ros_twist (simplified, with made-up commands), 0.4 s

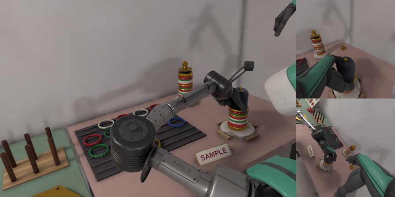R 420 -198 365, 0 -1 -100, 87 50 -1, 96, tips 15 -12 123, 21 106 124, 4 106 125, -13 107 122, -28 104 102. L 518 -80 112, -15 -56 -82, -93 36 -7, 66, tips 18 -13 126, 24 -97 126, 3 -91 126, -10 -40 66, -21 -39 59. Base. Camera -43 504 507, 84 -35 -41, -41 -91 -9

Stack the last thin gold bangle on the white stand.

right_twist: {linear: {x: 0.000, y: 0.000, z: 0.000}, angular: {x: 0.00, y: 0.00, z: 0.00}}
right_gripper: {position: 0.096}
right_thumb: {thumb_x: 0.000, thumb_y: 0.000, thumb_z: 0.000}
right_index: {index_x: 0.000, index_y: 0.000, index_z: 0.000}
right_middle: {middle_x: 0.000, middle_y: 0.000, middle_z: 0.000}
right_ring: {ring_x: 0.000, ring_y: 0.000, ring_z: 0.000}
right_little: {little_x: 0.000, little_y: 0.000, little_z: 0.000}
left_twist: {linear: {x: 0.004, y: 0.009, z: 0.041}, angular: {x: 0.00, y: 0.00, z: 0.00}}
left_gripper: {position: 0.071}
left_thumb: {thumb_x: 0.001, thumb_y: 0.017, thumb_z: 0.000}
left_index: {index_x: 0.000, index_y: -0.004, index_z: 0.000}
left_middle: {middle_x: -0.001, middle_y: -0.018, middle_z: 0.000}
left_ring: {ring_x: 0.000, ring_y: 0.000, ring_z: 0.000}
left_little: {little_x: 0.000, little_y: 0.000, little_z: 0.000}
cmd_vel: {linear: {x: 0.000, y: 0.000}, angular: {z: 0.000}}
